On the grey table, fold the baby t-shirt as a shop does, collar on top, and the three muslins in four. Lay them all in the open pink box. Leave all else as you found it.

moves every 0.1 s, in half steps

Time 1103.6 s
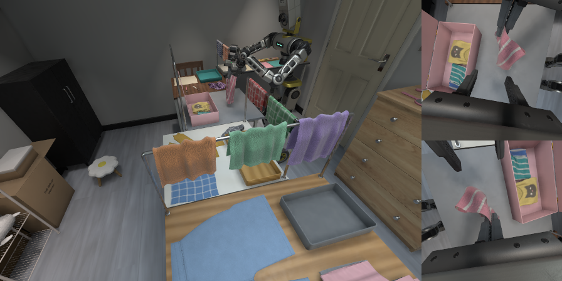C539 R530637626479593471406473481002e569611704 L536632601466589531594529520060e610624562

hold
R500500500500502500500 L500500500500500500494
R500500500500504500500 L501498503502500501500
R500500500499508497500 L501498503506498501500
R499500502498514495500 L500496504510496498494
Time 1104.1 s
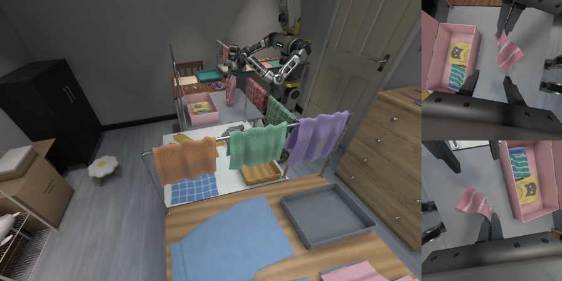C539 R530637626479593471404474486002e569611704 L536632601465587534593529522048e610625562

R499500502496520494500 L502496505512496499500
R501500503496524494500 L501494507515496501497
R501500503496526494500 L502494505516496499500
R499500502496526494500 L503494508516496499500
R499500502496524494500 L501494507516494499500
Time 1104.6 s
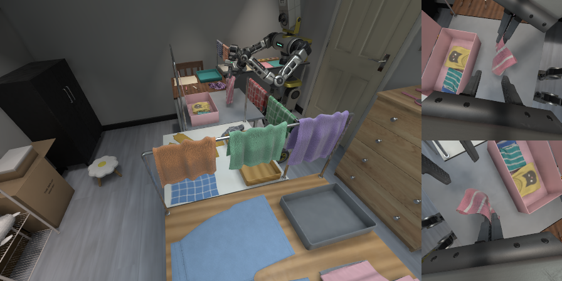C539 R530637627478594473402480509002e569612703 L536630603464582545592524529045e612627562

R501500503497524492500 L501496507516494499500
R501500503497526492500 L503496508516496499500
R499500502496526494500 L503494508518496500500
R498500504496526494500 L501494507518496500500
R498500504496526494500 L501494507516496499500
